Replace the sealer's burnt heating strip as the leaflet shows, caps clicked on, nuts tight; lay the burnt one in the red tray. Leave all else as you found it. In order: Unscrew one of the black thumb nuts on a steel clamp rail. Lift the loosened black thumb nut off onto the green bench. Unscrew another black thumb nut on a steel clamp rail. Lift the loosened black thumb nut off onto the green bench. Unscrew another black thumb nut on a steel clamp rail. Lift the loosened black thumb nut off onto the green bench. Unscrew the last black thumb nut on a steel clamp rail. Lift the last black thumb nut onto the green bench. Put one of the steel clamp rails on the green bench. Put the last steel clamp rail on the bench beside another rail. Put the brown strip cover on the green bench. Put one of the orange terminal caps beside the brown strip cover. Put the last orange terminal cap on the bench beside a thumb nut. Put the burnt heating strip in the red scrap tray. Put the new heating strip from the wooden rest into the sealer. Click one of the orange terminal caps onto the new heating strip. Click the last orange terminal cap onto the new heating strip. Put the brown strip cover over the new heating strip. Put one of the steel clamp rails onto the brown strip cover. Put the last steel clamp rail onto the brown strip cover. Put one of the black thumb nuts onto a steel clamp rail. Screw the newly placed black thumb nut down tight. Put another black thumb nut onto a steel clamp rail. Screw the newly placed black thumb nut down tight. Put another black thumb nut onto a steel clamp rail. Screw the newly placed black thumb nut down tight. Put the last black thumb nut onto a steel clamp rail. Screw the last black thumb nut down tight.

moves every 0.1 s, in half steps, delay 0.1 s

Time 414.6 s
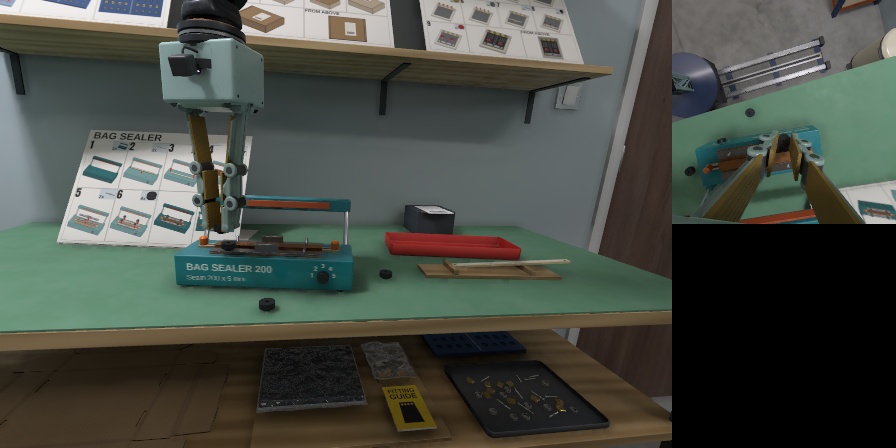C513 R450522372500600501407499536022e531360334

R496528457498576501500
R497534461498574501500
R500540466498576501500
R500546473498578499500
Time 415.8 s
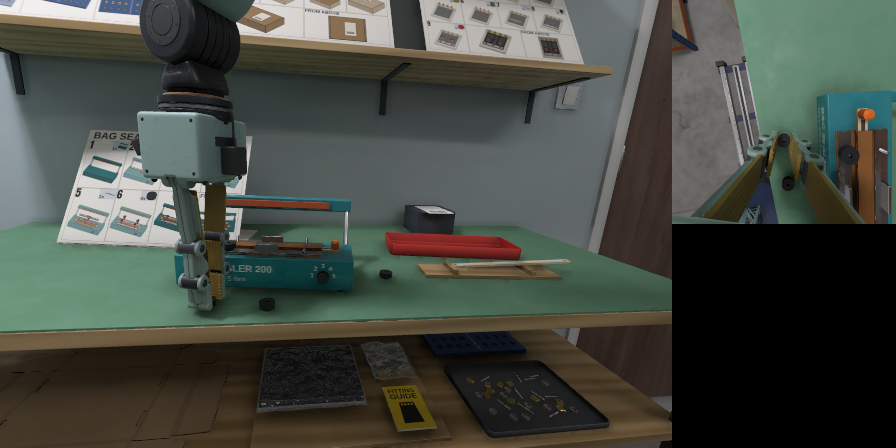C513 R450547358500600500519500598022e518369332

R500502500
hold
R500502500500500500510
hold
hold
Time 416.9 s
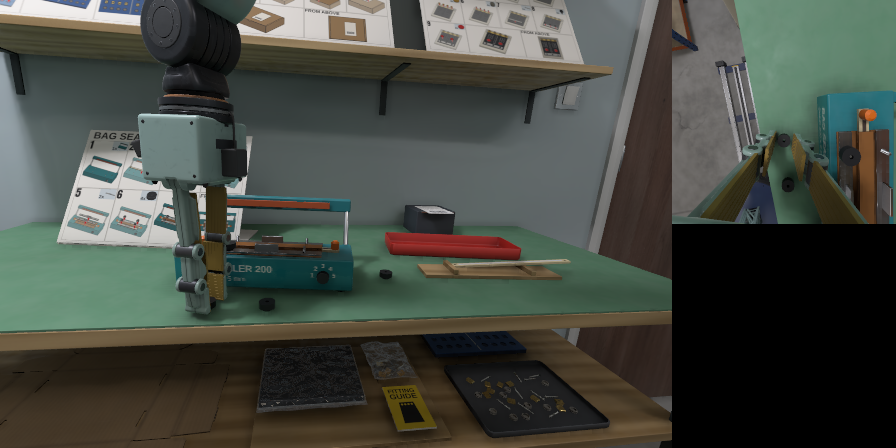C513 R450546358499600500519500598033e519369332

R499466502501558498500
R501466504501572498500
R501464509500574500500
R503466511498572499500
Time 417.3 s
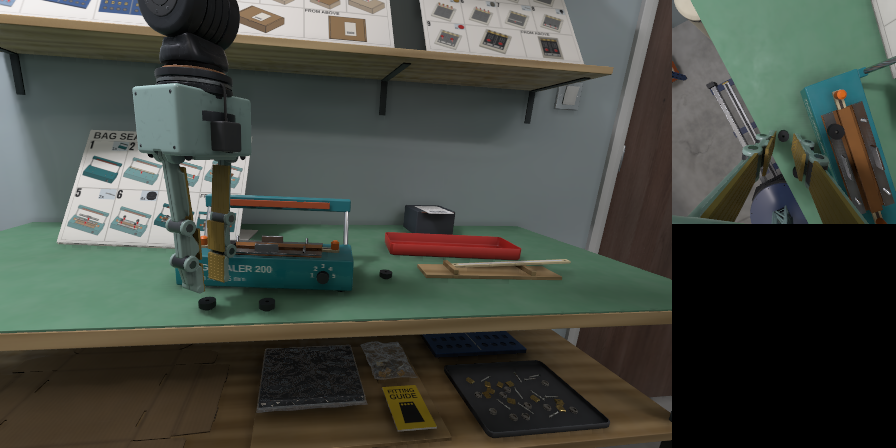C513 R450538359500600500553500585033e523365330

R502470513498572499500
R501470517500572500500
R502470521500572500500
R501474523500572500500
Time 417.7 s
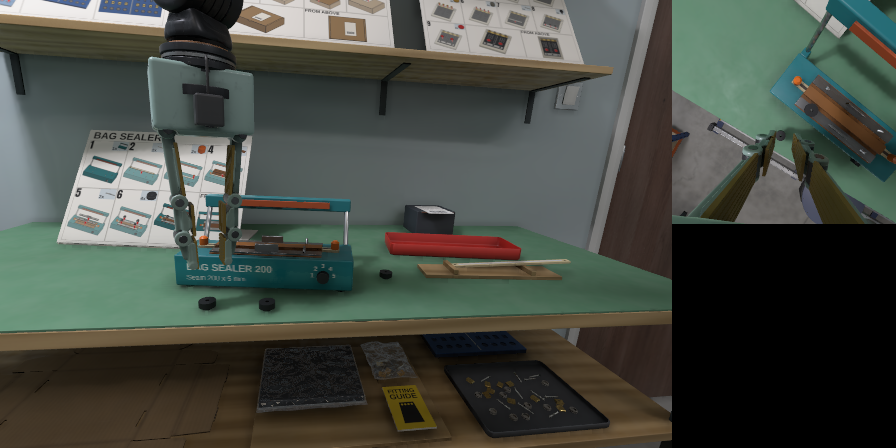C513 R450531361499600500589501545033e527362330

R501476525500572500500
R501478525501572498500
R502478528501572498500
R501482530500572500500
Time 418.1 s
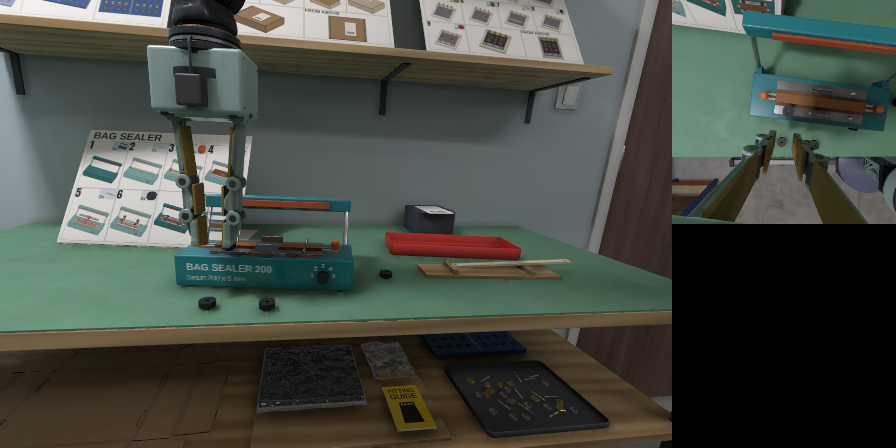C513 R451525367499600500600501492033e530360332

R501482532500572500500
R500486534500572500500
R500490534500572500500
R502496534500572500500
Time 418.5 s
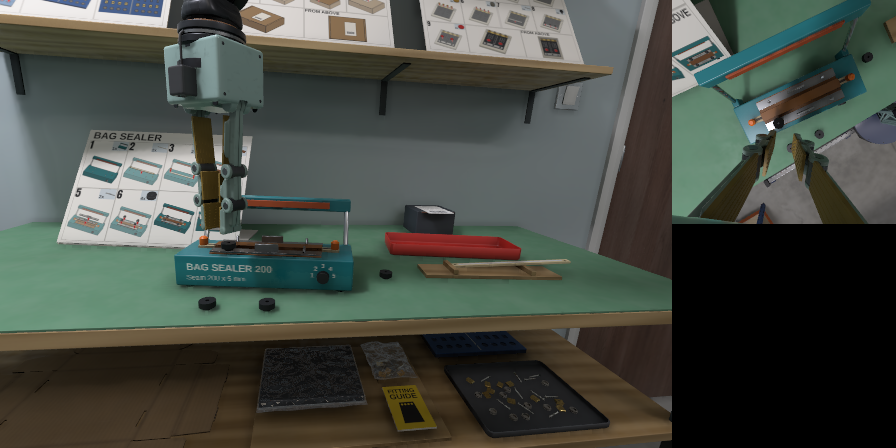C513 R451522373500600500580500441033e532360335

R503504532500568500500
R500512519502550501500
R500516508502530501500
hold
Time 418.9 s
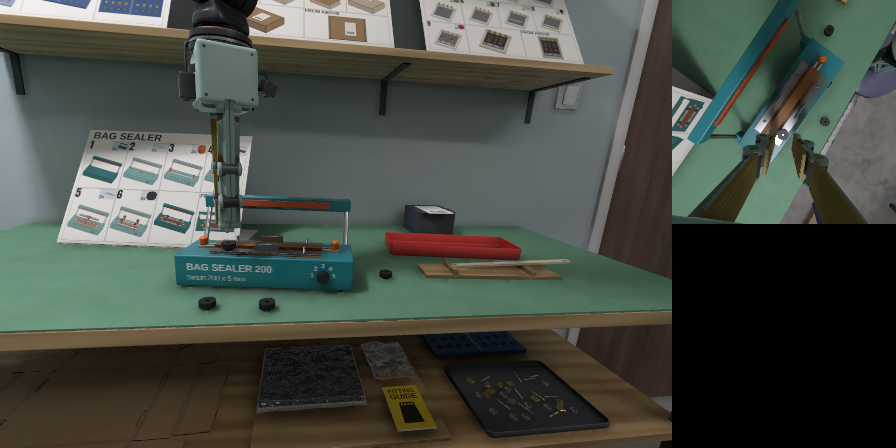C513 R451522380500600499544500410033e531361338

R501504502500502500500
hold
hold
R498512499
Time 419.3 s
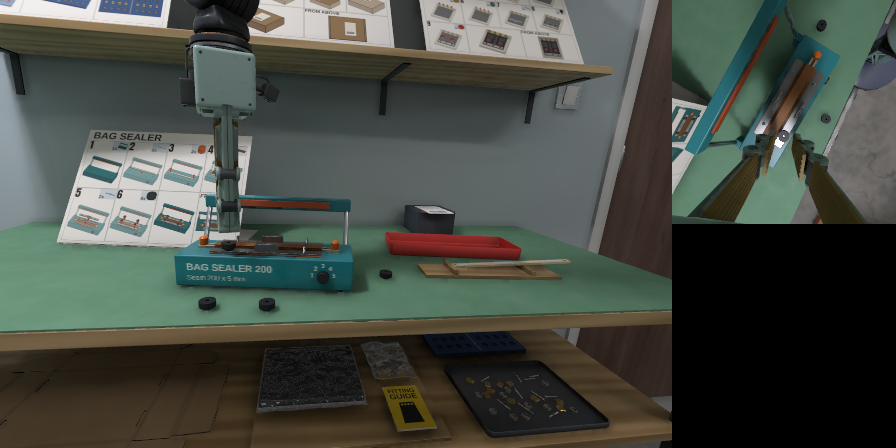C513 R451523380500600500538500408033e531362339

R498526499
R500532500
R502526501
R500518500502500501500
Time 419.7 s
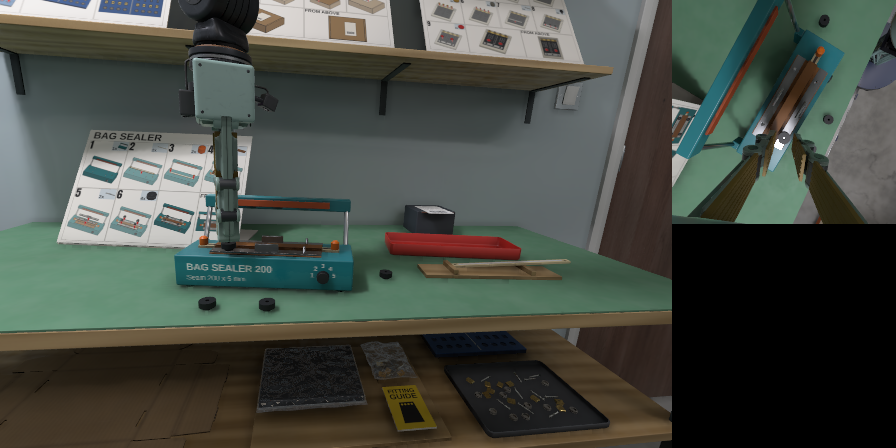C513 R451528380500600499539500408033e529364340

R500514500
R501506498
R500502500
hold
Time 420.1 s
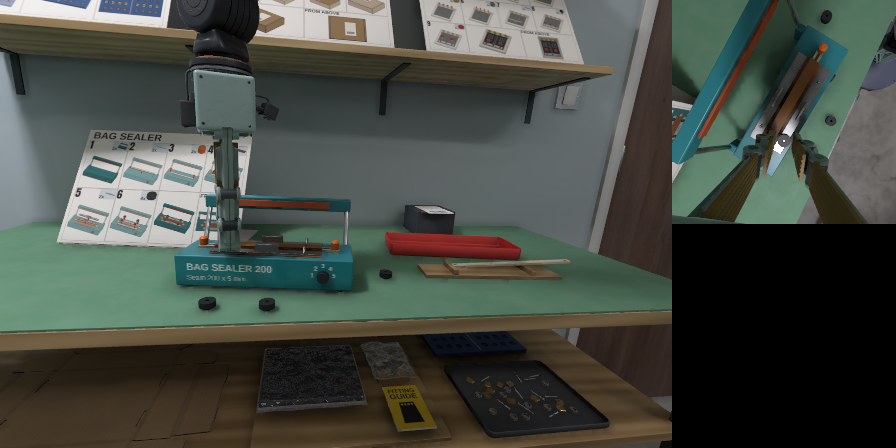C513 R451531380500600500539500408033e527365340

hold
R500500500500500500479
hold
hold
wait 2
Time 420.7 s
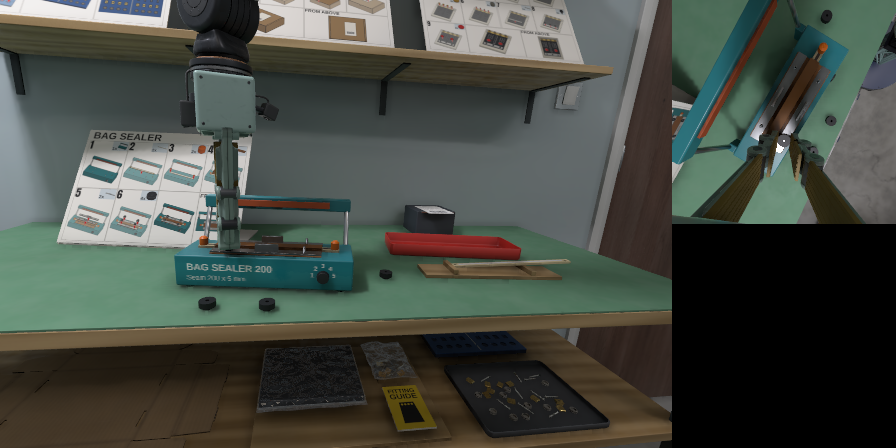C513 R451531380500600500539500408023e527365340

hold
R500500500500494500500
R500500500500468500500
R500500500500438500500
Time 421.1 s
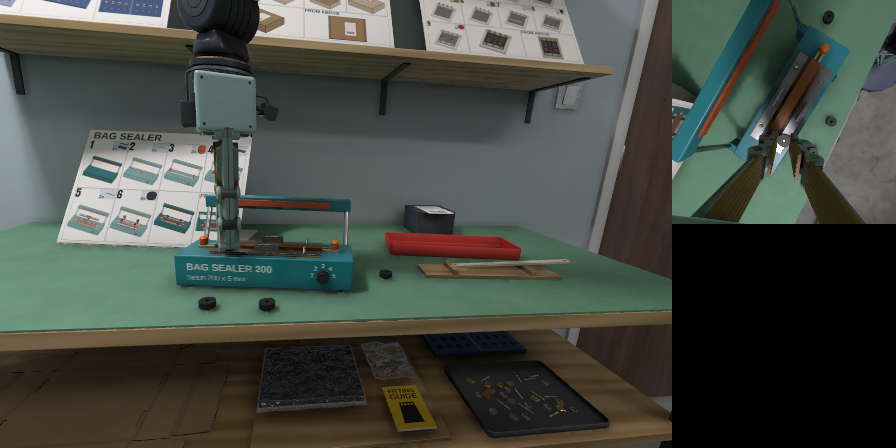C513 R451531380500600500543500410022e527365340

R500500500500422500500
R500500500500420500500
R500500500500420500500
R500500500500420500500
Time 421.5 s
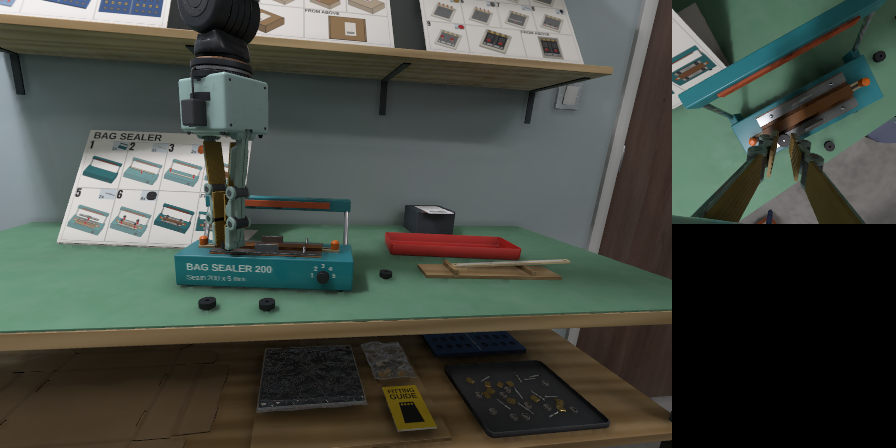C513 R451531380499600500585500447022e527365340

R500500500500420500500
R500500500501420498500
R500500500501420498500
R500500500500422500500
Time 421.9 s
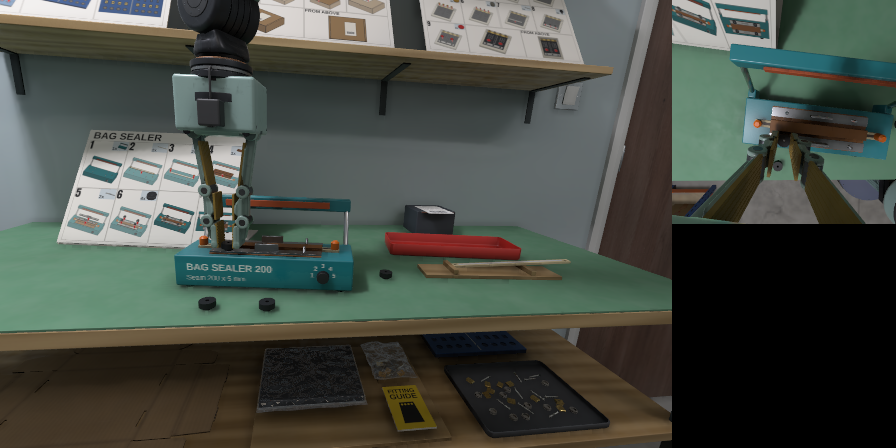C513 R451531380500600500600500506022e527365340

R500500500500422500500
R500500500502420501500
R500500500502420501500
R500500500500422500500
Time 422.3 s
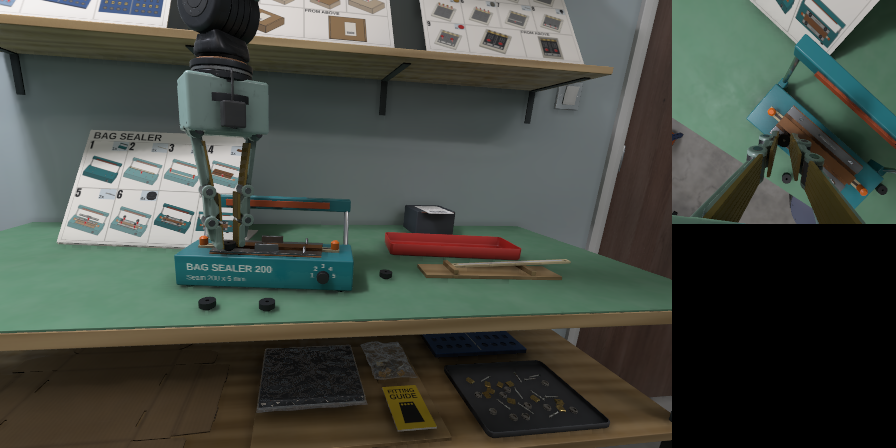C513 R451531380500600500579500561022e527365340

R500500500500420500500
R500500500500420500500
R500500500500422500500
R500500500502422501500
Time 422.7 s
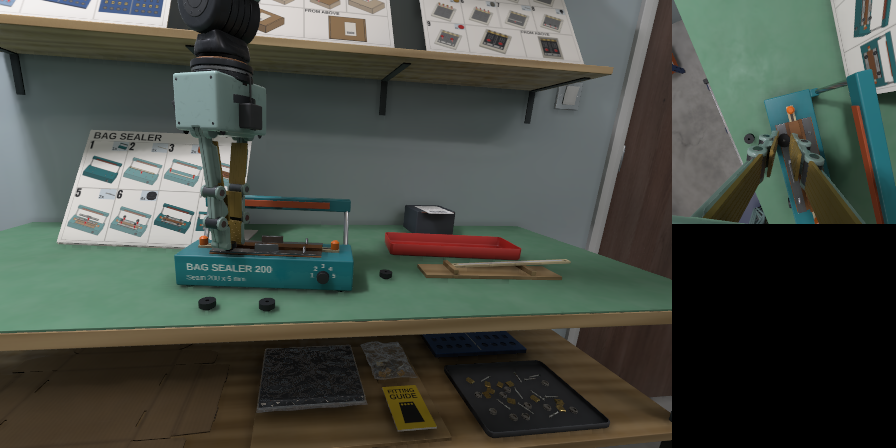C513 R451531380500600500530500595022e527365340

R500500500502420501500
R500500500500420500500
R500500500501420498500
R500500500502420501500
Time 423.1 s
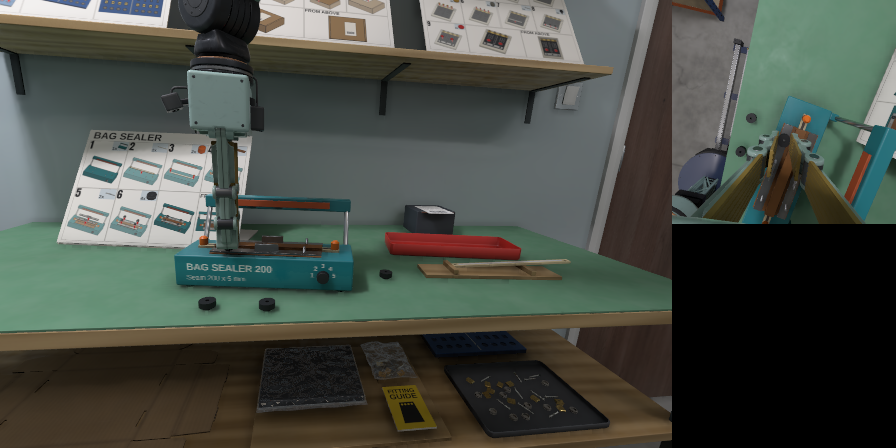C513 R451531380500600500471500596022e527365340

R500500500502420501500
R500500500500422500500
R500500500500422500500
R500500500502420501500
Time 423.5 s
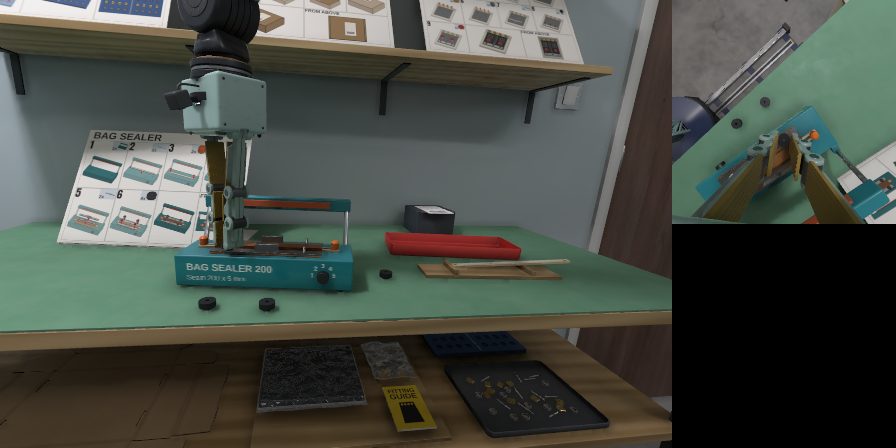C513 R451531380500600500422500562022e527365340

R500500500502420501500
R500500500500420500500
R500500500500420500500
R500500500500422500500
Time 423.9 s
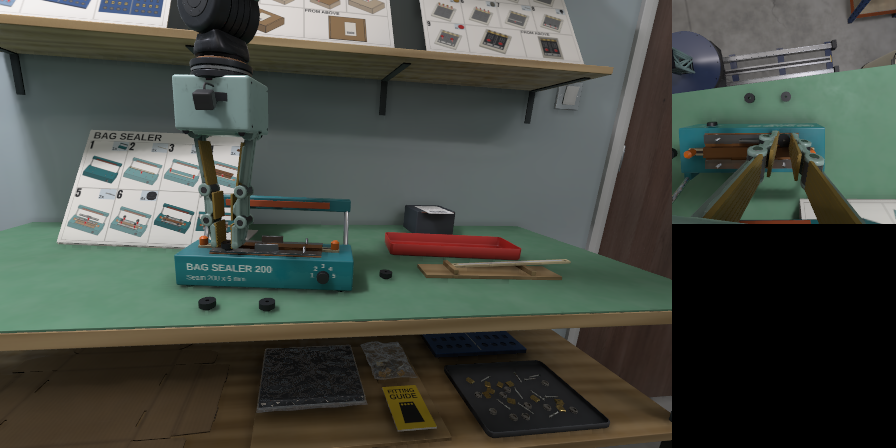C513 R451531380500600500400500506022e527365340

R500500500502424501500
R500500500502448501500
R500500500500480500500
hold
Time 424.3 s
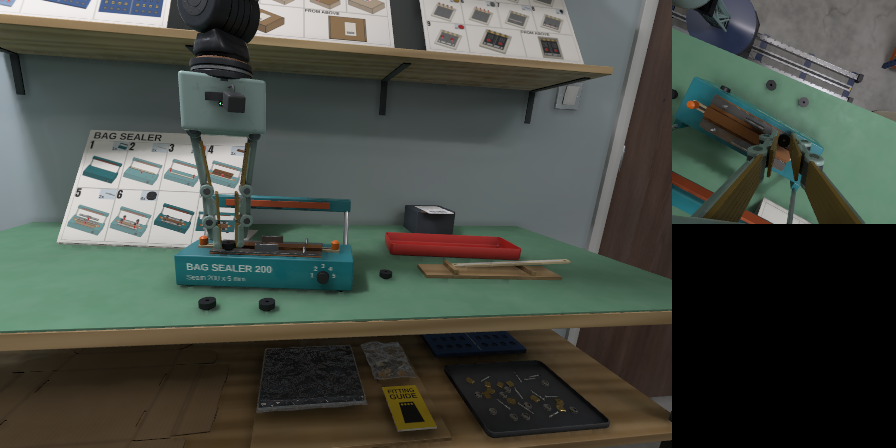C513 R451531380500600500408500462022e527365340

R500500500500500500500
R500500500500500500510
R500500500500500500509
hold
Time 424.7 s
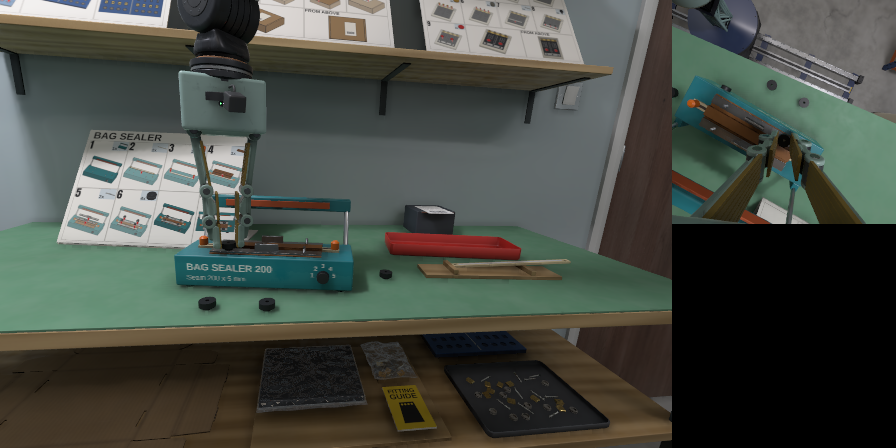C513 R451531380500600500408500462029e527365340

hold
R500500500500502500500
R500500500500526500500
R500500500500558500500
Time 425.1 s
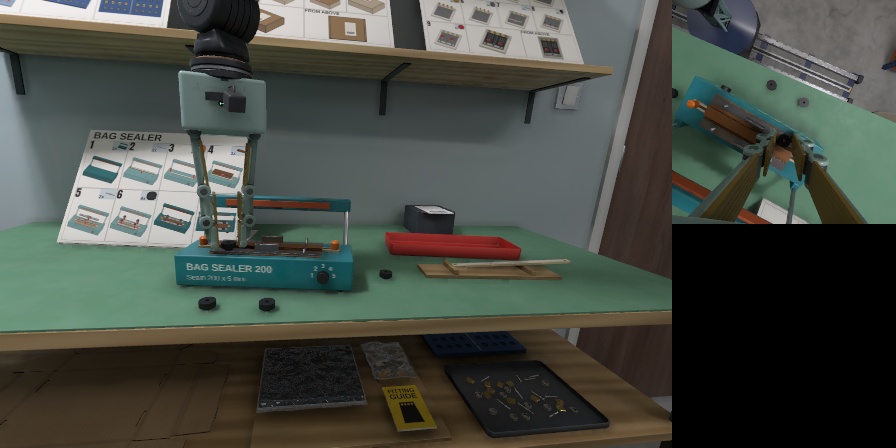C513 R451531380500600500407500464031e527365340

R500500500500576500500
R500500500500580500500
R500500500500580500500
R500500500500580500500
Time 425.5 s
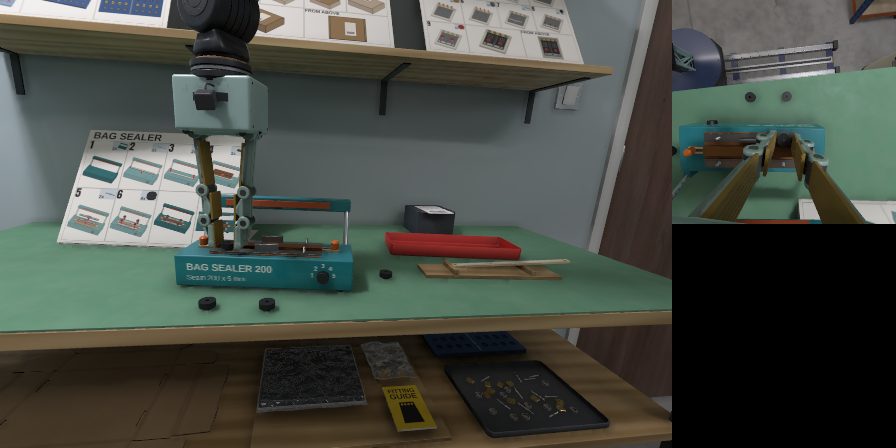C513 R451531380500600500402500520031e527365340

R500500500500580500500
R500500500500580500500
R500500500500580500500
R500500500500580500500
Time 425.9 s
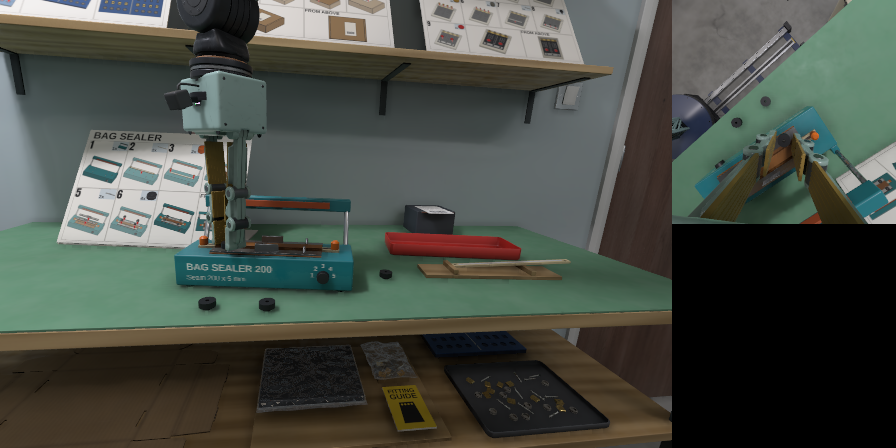C513 R451531380500600500431500572031e527365340

R500500500500578500500
R500500500500578500500
R500500500500580500500
R500500500500580500500
